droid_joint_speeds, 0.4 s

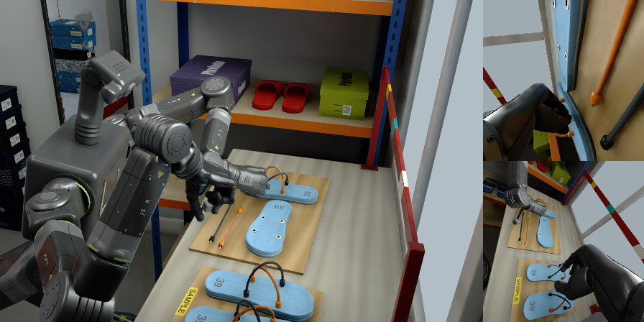R joints 108 61 -39 104 108 -105 4, 427 -281 255, 0 1 -100, 67 74 0, 11, tips 15 29 124, 15 65 125, 6 44 74, -10 40 66, -21 39 60. L joints 124 24 -112 122 48 -107 57, 521 170 49, 24 79 -57, -96 29 1, 0, tips 15 -37 125, 16 -54 126, 6 -44 66, -9 -40 59, -21 -39 53. Torso joints 136. Base. Camera 537 -1055 766, -5 89 -45, 100 8 3

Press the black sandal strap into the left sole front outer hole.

[0.00, 0.00, 0.00, 0.00, 0.00, 0.00, 0.00, 0.89, 0.000, 0.000, 0.000, 0.000, 0.000, 0.000, 0.000, 0.000, 0.000, 0.000, 0.000, 0.000, 0.000, 0.000, 0.000, 0.09, 0.06, 0.02, 0.03, 0.10, 0.10, 0.02, 1.00, 0.000, -0.006, -0.001, 0.001, 0.006, -0.002, 0.000, -0.003, -0.006, 0.000, -0.002, -0.003, -0.001, -0.002, -0.003, 0.001, 0.000, 0.000, 0.000]
